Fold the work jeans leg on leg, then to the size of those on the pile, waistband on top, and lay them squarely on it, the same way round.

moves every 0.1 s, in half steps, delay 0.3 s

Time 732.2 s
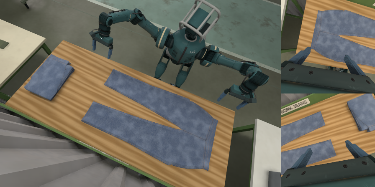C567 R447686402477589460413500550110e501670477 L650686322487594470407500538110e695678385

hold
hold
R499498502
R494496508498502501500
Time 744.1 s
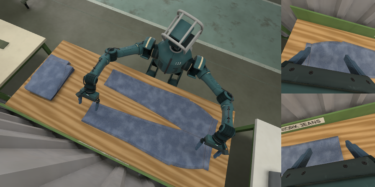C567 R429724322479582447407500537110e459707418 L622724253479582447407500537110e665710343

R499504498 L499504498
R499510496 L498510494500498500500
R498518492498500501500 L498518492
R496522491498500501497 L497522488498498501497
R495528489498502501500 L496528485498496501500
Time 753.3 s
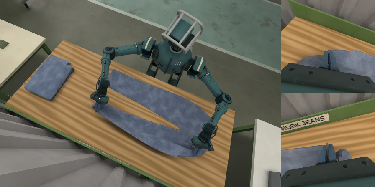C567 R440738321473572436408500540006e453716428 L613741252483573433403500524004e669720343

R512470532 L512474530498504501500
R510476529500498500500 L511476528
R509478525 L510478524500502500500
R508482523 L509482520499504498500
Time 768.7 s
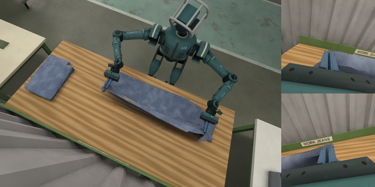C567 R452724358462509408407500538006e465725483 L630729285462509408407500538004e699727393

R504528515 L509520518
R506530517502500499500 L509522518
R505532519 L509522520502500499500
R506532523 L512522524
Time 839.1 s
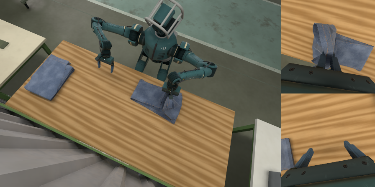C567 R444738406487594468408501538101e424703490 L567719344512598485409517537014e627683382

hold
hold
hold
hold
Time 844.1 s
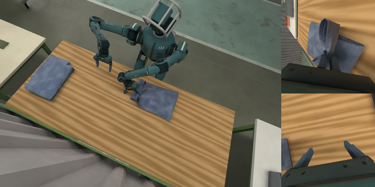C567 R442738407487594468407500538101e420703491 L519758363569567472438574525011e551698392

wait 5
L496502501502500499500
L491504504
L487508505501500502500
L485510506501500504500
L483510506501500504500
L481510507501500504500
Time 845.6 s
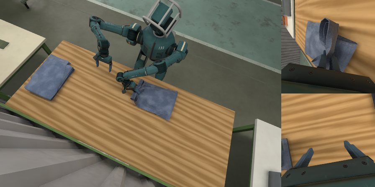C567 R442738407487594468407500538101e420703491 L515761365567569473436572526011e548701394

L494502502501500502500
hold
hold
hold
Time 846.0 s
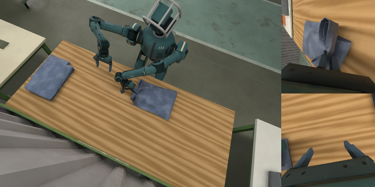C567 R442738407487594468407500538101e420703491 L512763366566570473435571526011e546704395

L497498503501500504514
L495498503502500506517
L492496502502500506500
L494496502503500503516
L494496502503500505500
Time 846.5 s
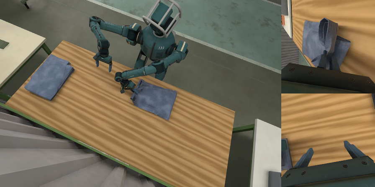C567 R442738407487594468407500538101e420703491 L512763366565571474434570527016e546704395

L495498503502500506518
L495498503502500506500
L493496504502500506507
L485494506504500507500
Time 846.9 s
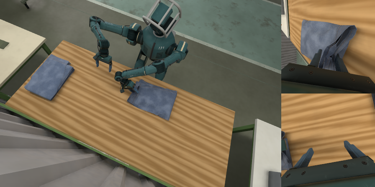C567 R442738407487594468407500538101e420703491 L510762367562574475431567528041e547703395

L477490508505500511500
L472488511505500513500
L472486511506500515505
L474486513506500517500
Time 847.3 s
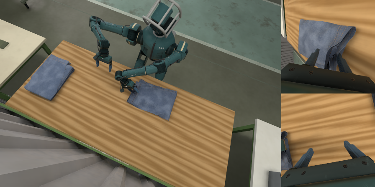C567 R442738407487594468407500538101e420703491 L508761368559577476428563529057e548702394

L478484510507500519503
L482480509509500518500
L485478506509500518500
L491478504508500521500
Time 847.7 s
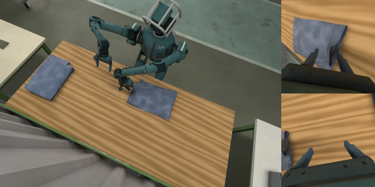C567 R442738407487594468407500538101e420703491 L502758370550584480422554532062e548700395

L499478504508500521500e540472479
L507478502509500520500e548470477
L513476503509500520503
L521476501509500520500
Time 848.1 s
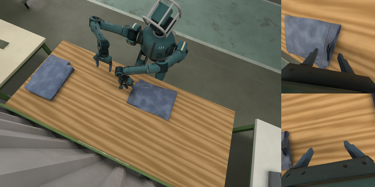C567 R442738407487594468407500538101e420703491 L499754372537592485415540534065e552697392

L527476501509500520500
L531476498509500520500
L534476497507500519500
L538478496506500517500
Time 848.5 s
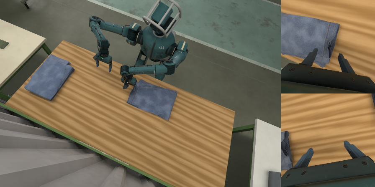C567 R442738407487594468407500538101e420703491 L502749372522597491410524537068e563691387

L538480496508500514503
L538482496507500513500e561492488
L534484497505500511500
L522490498
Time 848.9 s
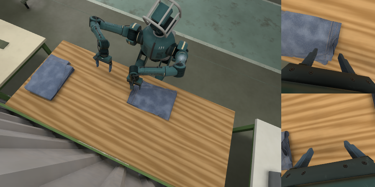C567 R442738407487594468407501538101e420703491 L509744372508600496408509538068e579688381

hold
hold
hold
hold
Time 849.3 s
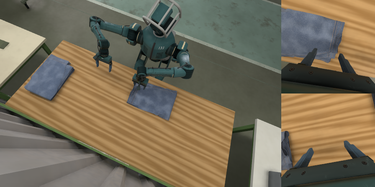C567 R442738407487594468407500538101e420703491 L516741371500600499407500538071e590687379

hold
L499500498
hold
hold
hold
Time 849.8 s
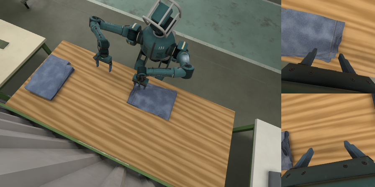C567 R442738407487594468407500538101e420703491 L516741371501600500408501538071e590687379

R508500498 L507502496501500502500
R517500494501500498500 L515502494499500502500
R526500489503500497500 L524500490499500502500
R530502488503500497500 L530500488497500503500
R537504484503500497500 L535502485497500505500
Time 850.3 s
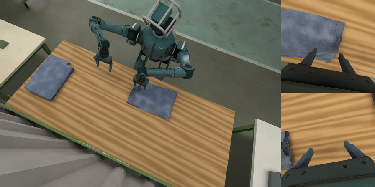C567 R443738406488594468407501538101e420703491 L517741370500600500407500538071e590687378

R545504482505500495503 L541502483495498505503
R550506479505500495500 L547504482495498505500e554498500
R554506478505500495500 L553506480495500503503
R560510476507498494500 L557508479493500506500
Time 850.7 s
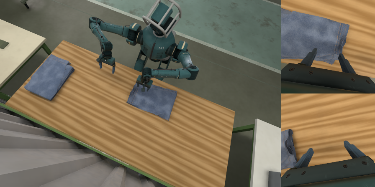C567 R450738403490595471407502538101e420700485 L524741368497600497407498538071e598687377

R563512473508498492500e521478445 L560510476493500506500
R565514473508500492500e523478444 L562512476493500506500
R567516472506500492504e524484442 L564512475493500506504
R569518470506500492500e526490440 L566514475494500508500
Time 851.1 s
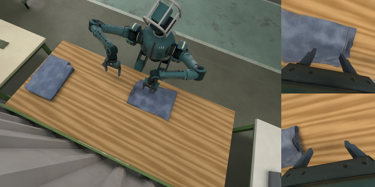C567 R462740398494597475407504537104e423696475 L535743363493599493407496537075e611688378

R569520470506500492506e529494439 L566516475494500508500
R567520470508498492500e532496440 L566518475492498508500
R567522470508498492500 L564518475491498506500
R565522471506500492500 L562522477493500506500
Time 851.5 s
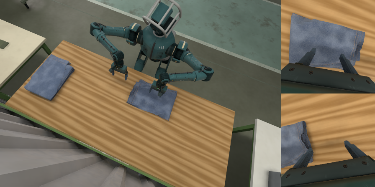C567 R477744392500598481408507538104e428693462 L549746358487598488408493538079e627692380

R561524472506500492500 L560526478493500506503
R557528473504498493500 L557528481493498506500
R556530475504498493500 L553530482495498505500
R552532476504500493500e529512461 L551530482495500505500
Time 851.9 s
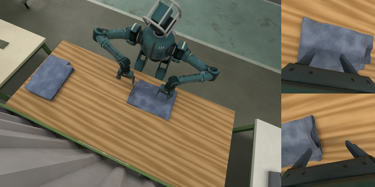C567 R491748386506599487408510538110e436692449 L563750353482597482408490538079e642699385

R546534478504500493500e530512463 L547530483495500505500
R540532479503498495500 L542530485495498505500
R535530483503498495500 L536528486495498505500
R529526484501500496500 L530524490
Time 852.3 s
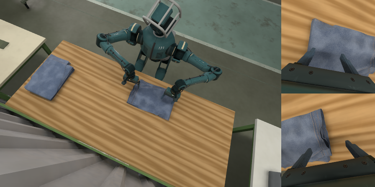C567 R502755380511599490408514538110e442695439 L574756349478595478408488538082e653707391

R526522487501500496500 L525520491497500503503
R520518491 L519516493497500503500
R514514492501500498500 L515512496
hold
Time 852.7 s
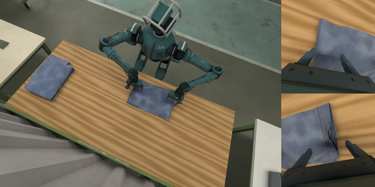C567 R510761376514599493409516537110e447699433 L582762347475594475408486537082e659712397

R502502499
L500500500
R500500500
hold
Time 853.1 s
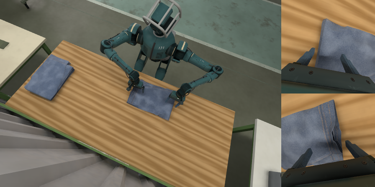C567 R512763375516599494409517538110e450701431 L584764346474593474408485537085e662714399

R500502500 L500502500
R500504500 L500506500
R500510500 L500510500
R500514500 L500514500
R500518500 L500516500
R502520499 L500520500
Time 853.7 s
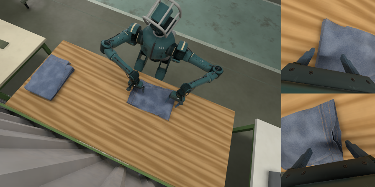C567 R512764375516599493409517538110e450701430 L584765346474593474408485537085e662714399

R502522499 L500522500
R500522500 L500522500
R500522500 L500522500
R500520500e503504497 L500522500e502498499
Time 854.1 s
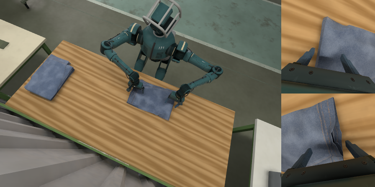C567 R512767375516598493409517538110e449703430 L584768346475593474408485537085e662715399

R500518500 L502518499e500498500
R500514500 L500514500
R500512500 L500512500
R500508500 L500508500
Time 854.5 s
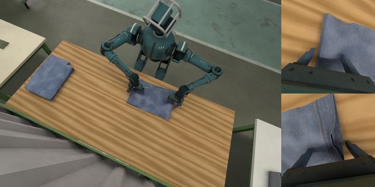C567 R512772375516599493409517538110e450705429 L584773346475593474408485537085e662715399

hold
hold
hold
R504504499500500500493 L498502501500500500493
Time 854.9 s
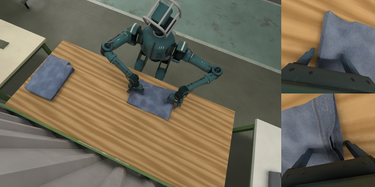C567 R512774375516598493409517538110e450706429 L584775346474593474408485537085e662716399

R508506498500500500485 L494504502500500500487
R512506497 L492504502
R509504496499500498487 L494502502501500502492
R509504496499500496500 L494502502
R507504496499500496490 L494502502501500502493
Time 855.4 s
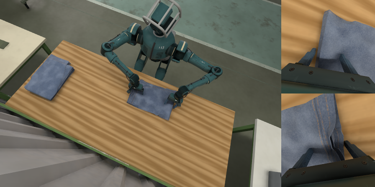C567 R513775375516598493409517537100e450706429 L583776346474593474408485537074e661716398

R509504496499500496500 L494502502501500502500
R509504496499500496491 L494502502503500503494
R509502496498500494500 L492502502503500503500
R507502496498500494492 L494502502501500504493
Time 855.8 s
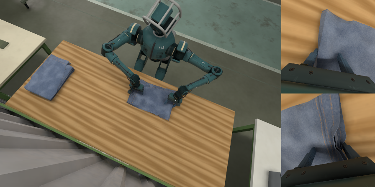C567 R515775374518598492409520537079e451707428 L582776346472593474409483537060e661716398

R509504496497498495500 L493502504501500504500
R509504496497500495490 L495502503502500506493
R509504496498500492500 L492502502503500505500
R509504496498500492490 L494504502503500505493
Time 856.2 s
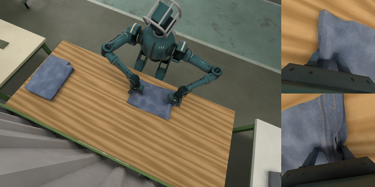C567 R517775373522597491410524537064e450708428 L581776347470592475409480537048e661716398

R509502496496500491500 L492502502504500507500
R509504496496500491490 L495502503504500507493
R509504496497500488500 L493502504504500509500
R507504496496500486490 L494504502504500509492
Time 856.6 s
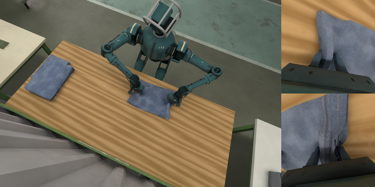C567 R519775373527596489411529536048e449709428 L579776348466591477410476537037e661716399

R508504498495500487500 L494504502504500509500
R508506498496500491500 L494504502504500507500
L496504501502500506500
hold
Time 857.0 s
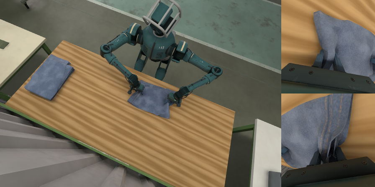C567 R520774372535593486414538535035e447712430 L578775348460589480412468536027e662717400

R502506499
R502506499502500499490 L498504501502502499491
hold
L498504501
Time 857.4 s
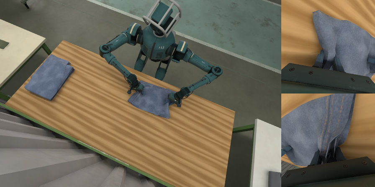C567 R521774371539591483416542534034e445713431 L577775348456588480413464535026e663718400

hold
L498504501499500498500
hold
hold
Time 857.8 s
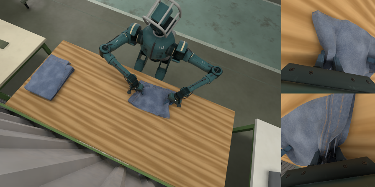C567 R521774371540590484416543534034e445714431 L577775348456588481414464535023e663718400

R500508500501500502500
R500508500501500502490 L500504500500500500490
R500508500501500502490
R500508500502500501490
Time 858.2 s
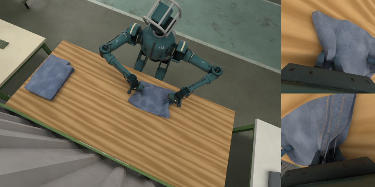C567 R521774371540590484416543534031e445714431 L577775348456588481414464535023e663718400

R500508500502500501490
R500508500501500502490
hold
hold
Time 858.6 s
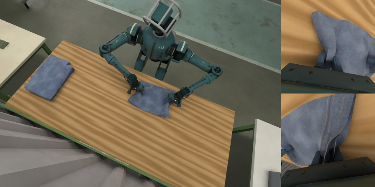C567 R521774371540590483417543534030e445714431 L577775348456587481414464535021e663718400

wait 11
R498506501 L500502500
R498502501 L500498500
R500496500503500503500e507488496 L500492500499500496500
R500490500e509482496 L500488500498500494500
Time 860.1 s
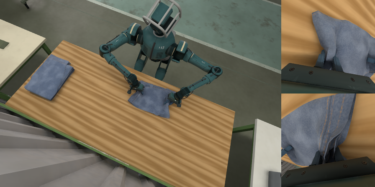C567 R522774371540590483417543534029e445714431 L577775348456587481414464535021e663718400

R500482500503500505500e509482496 L500482500498500494500
R500476500 L500476500498502494500
R500472500501500504500 L500472500497502495490
R498468499502500506500 L500468500497500495500
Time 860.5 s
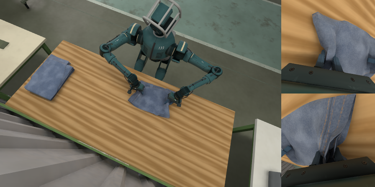C567 R522772371538591484416541535029e446712431 L577773349458588480413466535021e663717400

R499462498502500506500 L502464499497500495500
R500460500502500506500 L502462499498500492500
R498460501502500506500 L501460498498500492500e492478494
R498458501502500506500 L501458498496500493500
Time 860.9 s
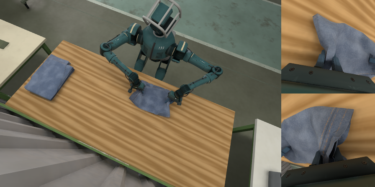C567 R521766371535593486414538536028e447708430 L577767349461589479412470536020e662716399

R498458501502500506500 L502458499496500493500
R498458501504500507500 L502460499496500491500
R498458501504500507500e515470500 L504460499496498491500
R498460501502500506500e515470500 L504460499496500493500
